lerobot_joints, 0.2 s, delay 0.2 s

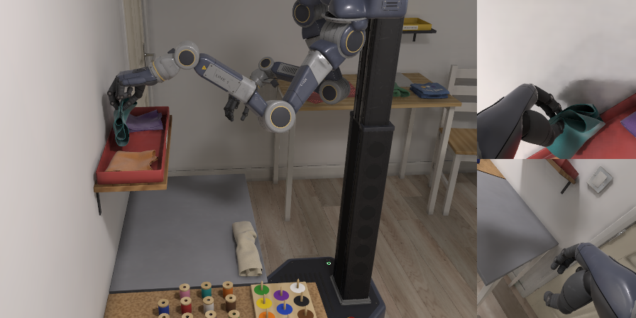R joints 46 -21 -4 114 45 -75 -73, 345 -243 203, 19 8 -98, 89 41 20, 39, tips 15 20 124, 24 74 125, 6 74 125, -10 41 66, -22 39 59. L joints 25 53 -24 74 20 -62 2, 716 279 456, 40 -1 -92, -92 0 -40, 2, tips 16 -41 122, 23 -58 124, 6 -58 124, -10 -43 56, -22 -42 51. Torso joints 760. Base. Camera 515 1616 942, -8 -89 -44, -100 9 0
{"right_j1.pos": 45.6, "right_j2.pos": -21.5, "right_j3.pos": -3.5, "right_j4.pos": 114.2, "right_j5.pos": 44.6, "right_j6.pos": -74.8, "right_j7.pos": -72.6, "right_grip.pos": 41, "right_thumb_x.pos": 14.7, "right_thumb_y.pos": 19.9, "right_thumb_z.pos": 124.4, "right_index_x.pos": 24.2, "right_index_y.pos": 74.0, "right_index_z.pos": 125.5, "right_middle_x.pos": 6.2, "right_middle_y.pos": 74.2, "right_middle_z.pos": 125.2, "right_ring_x.pos": -9.8, "right_ring_y.pos": 40.5, "right_ring_z.pos": 66.3, "right_little_x.pos": -21.6, "right_little_y.pos": 38.7, "right_little_z.pos": 59.4, "left_j1.pos": 24.9, "left_j2.pos": 52.8, "left_j3.pos": -23.6, "left_j4.pos": 74.2, "left_j5.pos": 20.4, "left_j6.pos": -61.8, "left_j7.pos": 2.0, "left_grip.pos": 2, "left_thumb_x.pos": 15.7, "left_thumb_y.pos": -40.8, "left_thumb_z.pos": 122.0, "left_index_x.pos": 23.1, "left_index_y.pos": -58.1, "left_index_z.pos": 124.3, "left_middle_x.pos": 6.1, "left_middle_y.pos": -57.5, "left_middle_z.pos": 124.2, "left_ring_x.pos": -9.7, "left_ring_y.pos": -42.9, "left_ring_z.pos": 56.0, "left_little_x.pos": -21.8, "left_little_y.pos": -41.7, "left_little_z.pos": 51.1, "t1.pos": 760.2, "forward.pos": 0.0, "left.pos": 0.0, "turn_left.pos": 0.0}

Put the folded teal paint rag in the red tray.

{"right_j1.pos": 45.5, "right_j2.pos": -21.4, "right_j3.pos": -3.6, "right_j4.pos": 114.1, "right_j5.pos": 44.6, "right_j6.pos": -74.8, "right_j7.pos": -72.6, "right_grip.pos": 41, "right_thumb_x.pos": 14.8, "right_thumb_y.pos": 20.0, "right_thumb_z.pos": 124.4, "right_index_x.pos": 24.2, "right_index_y.pos": 74.0, "right_index_z.pos": 125.4, "right_middle_x.pos": 6.1, "right_middle_y.pos": 73.8, "right_middle_z.pos": 125.1, "right_ring_x.pos": -9.8, "right_ring_y.pos": 40.6, "right_ring_z.pos": 66.0, "right_little_x.pos": -21.4, "right_little_y.pos": 38.7, "right_little_z.pos": 59.4, "left_j1.pos": 24.8, "left_j2.pos": 51.1, "left_j3.pos": -23.8, "left_j4.pos": 74.3, "left_j5.pos": 19.3, "left_j6.pos": -59.1, "left_j7.pos": 2.1, "left_grip.pos": 0, "left_thumb_x.pos": 16.8, "left_thumb_y.pos": -50.5, "left_thumb_z.pos": 118.1, "left_index_x.pos": 22.7, "left_index_y.pos": -53.4, "left_index_z.pos": 122.2, "left_middle_x.pos": 5.8, "left_middle_y.pos": -51.1, "left_middle_z.pos": 121.2, "left_ring_x.pos": -9.8, "left_ring_y.pos": -43.1, "left_ring_z.pos": 55.8, "left_little_x.pos": -21.3, "left_little_y.pos": -40.9, "left_little_z.pos": 51.4, "t1.pos": 760.2, "forward.pos": 0.0, "left.pos": -0.1, "turn_left.pos": 0.0}
